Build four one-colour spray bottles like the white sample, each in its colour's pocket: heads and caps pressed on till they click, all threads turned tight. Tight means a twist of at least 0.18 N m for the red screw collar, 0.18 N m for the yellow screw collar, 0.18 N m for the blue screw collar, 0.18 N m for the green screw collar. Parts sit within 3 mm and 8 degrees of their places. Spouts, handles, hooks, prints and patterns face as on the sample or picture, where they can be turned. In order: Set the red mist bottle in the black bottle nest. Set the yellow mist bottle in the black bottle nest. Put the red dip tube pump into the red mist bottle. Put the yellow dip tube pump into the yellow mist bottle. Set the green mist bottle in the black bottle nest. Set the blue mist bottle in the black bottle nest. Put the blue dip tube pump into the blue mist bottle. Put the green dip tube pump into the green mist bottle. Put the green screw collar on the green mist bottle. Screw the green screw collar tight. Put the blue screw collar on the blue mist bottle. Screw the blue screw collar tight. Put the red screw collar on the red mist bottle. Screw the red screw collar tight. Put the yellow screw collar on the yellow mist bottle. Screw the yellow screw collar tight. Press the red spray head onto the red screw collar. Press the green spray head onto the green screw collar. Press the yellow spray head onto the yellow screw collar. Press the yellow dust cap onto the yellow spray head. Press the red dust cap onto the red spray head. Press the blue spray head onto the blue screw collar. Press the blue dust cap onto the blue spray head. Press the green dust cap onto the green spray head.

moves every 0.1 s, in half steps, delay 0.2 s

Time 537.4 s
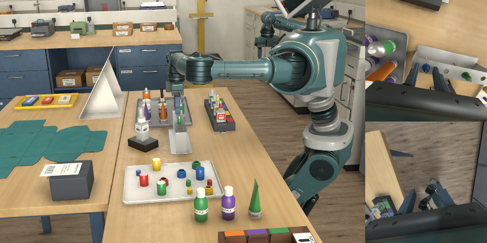C520 R603613758500600500599500515052e674581755 L492634638500600499507500400032e513573567

hold
hold
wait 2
L500496500
L500478500
L500454500
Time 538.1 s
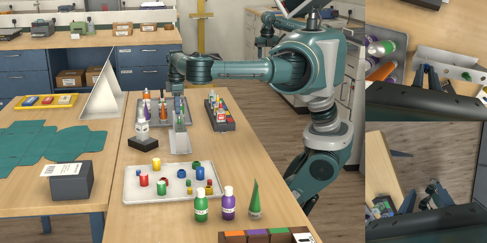C520 R603613758500600500599500514052e674581755 L492634638500600499507499400013e513573567

L500424500
L500404500
L504396508
L515404520
L539432549e501460544
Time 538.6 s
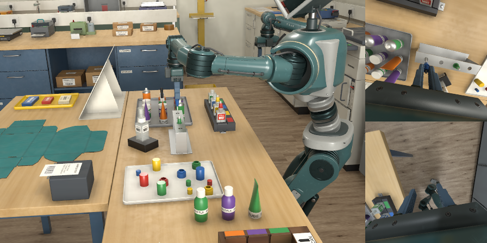C520 R603613758500600500599500514052e674581755 L492617638500600500508500400013e514567567

L560466579e498470565
L572492595e497482581
L575502599e501488586
L576506600
L576506600
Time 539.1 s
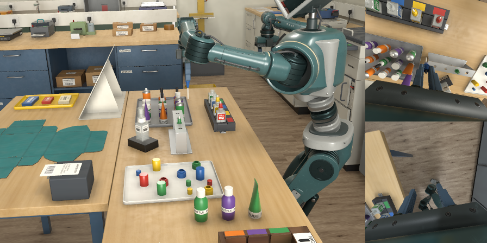C520 R603613758500600500599500514052e674581755 L505604656499600499507499400013e514559580

L576506600
L576506597
L576508597
L570512591
L548524563
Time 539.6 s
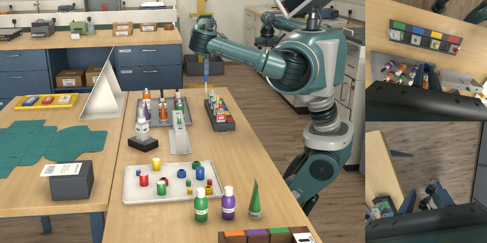C520 R603613758500600500599500515052e674581755 L524606682499600499508499400013e517557605

L526534533
L508526510
hold
hold
hold
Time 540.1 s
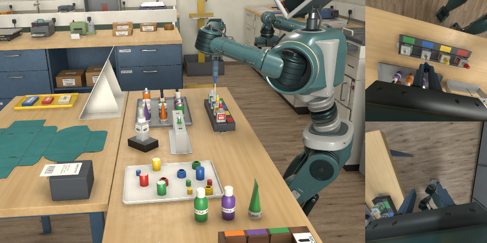C520 R603613758500600500599500515052e674581755 L533612694499600500508500400013e523559620

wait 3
L499514502
L499528502
L500542500
L498548499
L500554500
L500552500
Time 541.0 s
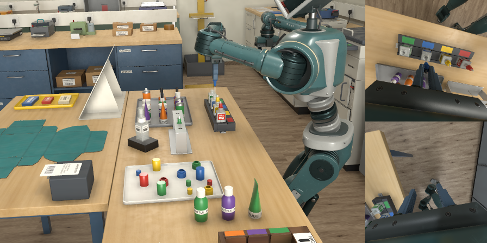C520 R603613758500600500599500514052e674581755 L533617694499600500507500400013e522562620

L500548500
L500542500
L500534500
L500526500
L502514501
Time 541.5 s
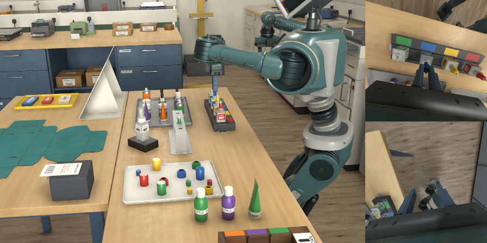C520 R603613758500600500599500514052e674581755 L533630694499600500507500400013e521568621

hold
L500502500
hold
L498502499500500500514
hold
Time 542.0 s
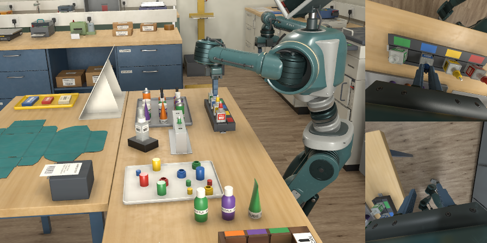C520 R603613758500600500599500515052e674581755 L533633694499600500507500400013e521570621

hold
hold
L500494500
L500474500
L498452496
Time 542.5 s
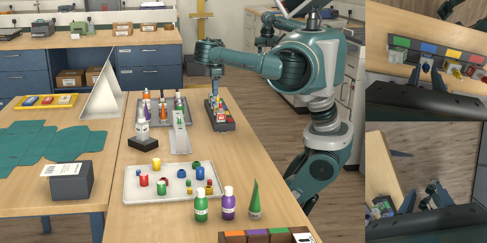C520 R603613758500600500599500514052e674581755 L533633694499600500507500400027e521570621

L488438475
L474438447500500500508
L457460416
L448486393
L444500385
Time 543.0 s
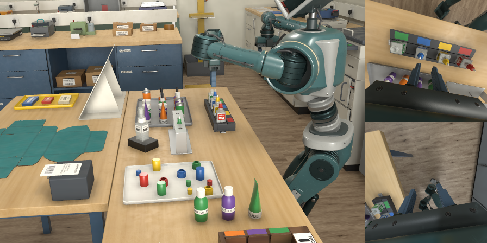C520 R603613758500600500599500515052e674581755 L529620686499600500507500400033e519564615

L444502382
L444502382
L444502382e499502380
L442500384
L442500384
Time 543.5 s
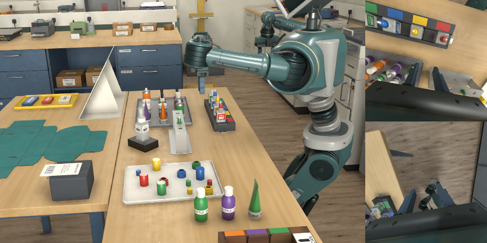C520 R603613758500600500599500514052e674581755 L515620656499600500507500400035e512564584

L442502384
L442502384
L446502386
L448506393
L464520423
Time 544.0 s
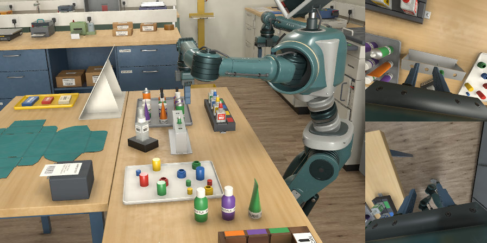C520 R603613758500600500599500514052e675581755 L501620625500600500507500400035e517567554

L481532457
L492526484
Le502496497
hold
hold
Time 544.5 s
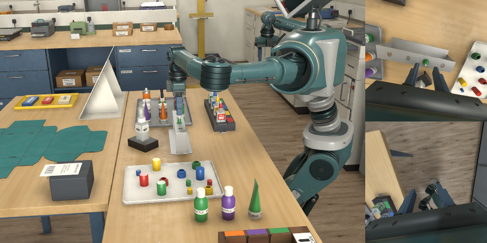C520 R603613758500600500599500514052e675581755 L494625610500600500507500400035e524571542

hold
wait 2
L502520501
L500538503
L500544503
L500536500
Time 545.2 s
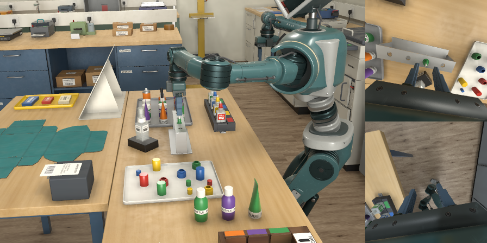C520 R603613758500600500599500515052e674581755 L494626610500600500507500400035e524571542

L500520500
hold
hold
L500500500
L500500500500500500466
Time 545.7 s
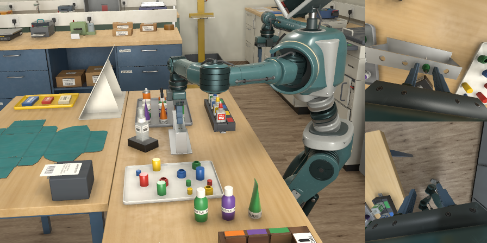C520 R603613758500600500599500515052e674581755 L494634611500600500507500400035e523573542

hold
hold
hold
hold
hold
hold
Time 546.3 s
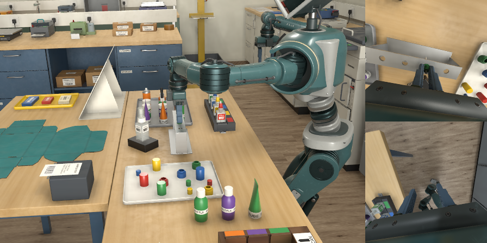C520 R603613758500600500599500515052e674581755 L494634611500600500507500400013e523573542

hold
L500496500
L500476500
L500452500
L501424498
L500404500
L503396510e499458512
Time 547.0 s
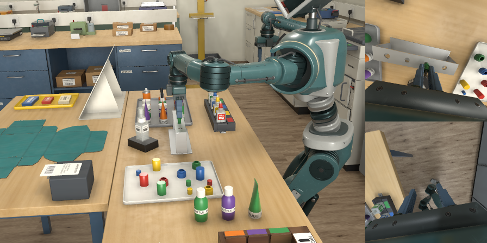C520 R603613758500600500599500514052e674581755 L494627611500600500507500400013e523572542

L509402526e492458526
L523434561e480464549
L536468594
L541492615
L544500619
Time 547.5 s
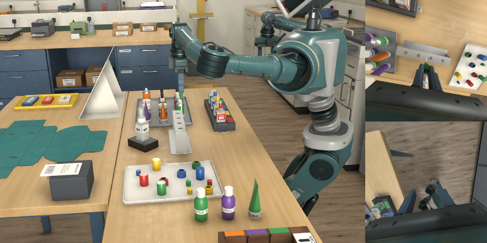C520 R603613757500600500599500514052e674581755 L499604622500600500507500400013e520561552

L545504620
L544504619
L544504619e493484607
L545504617e502484609
L546504618
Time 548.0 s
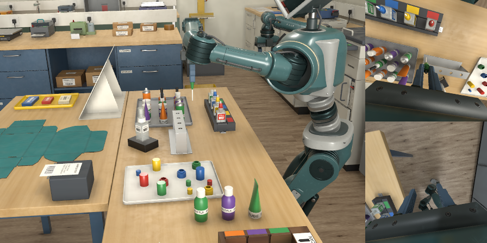C520 R603613758500600500599500515052e674581755 L508605651500600499508499400013e514558574

L545504620502502501500
L544504619
L542502618
L544502619
L544504619
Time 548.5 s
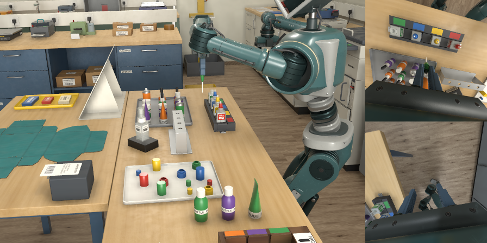C520 R603613758500600500599500514052e674581755 L520606682499600499507499400013e517556605

L543506616
L539510608
L527522576
L514532542
L501526516
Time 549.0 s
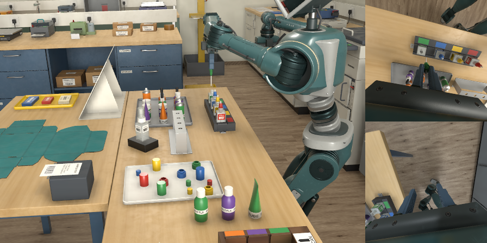C520 R603613758500600500599500514052e674581755 L531607712499600500507500400013e534559635

hold
hold
hold
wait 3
L500514500
L500530500
